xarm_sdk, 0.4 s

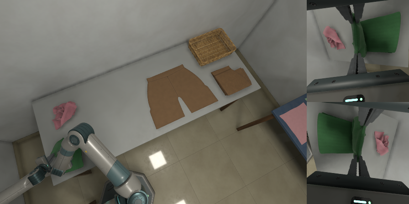R 569 49 174, 50 -13 -86, 83 -21 51, 7. L 602 175 175, 50 -12 -86, -84 16 -52, 3. Base. Camera 179 -375 1519, 26 -20 -94, -54 -84 3
right.set_servo_cartesian([568.7, 48.7, 174.0, 149.1, 0.1, 76.0])
right.set_gripper_position(49)
left.set_servo_cartesian([601.6, 175.2, 174.6, -148.9, -1.1, -101.7])
left.set_gripper_position(20)
base.move(0.0, 0.0, 0.0)

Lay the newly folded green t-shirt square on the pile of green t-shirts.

right.set_servo_cartesian([553.1, 52.7, 162.0, 147.2, -0.2, 76.0])
right.set_gripper_position(28)
left.set_servo_cartesian([586.2, 178.7, 162.4, -146.9, -1.7, -101.7])
left.set_gripper_position(4)
base.move(0.1, -0.1, 0.0)
